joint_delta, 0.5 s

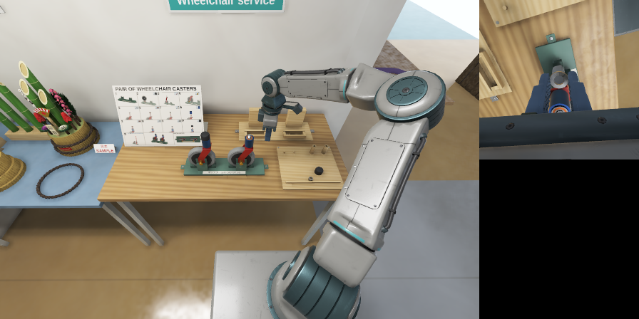R joints 39 53 67 97 -53 68 -37, 587 38 224, 0 0 -100, -99 17 0, 22. Torso joints 601. Base. Head 0 51. Camera 0 150 799, 63 0 -78, 0 -100 0

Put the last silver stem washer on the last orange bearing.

R403494506418528555530478 B500500500
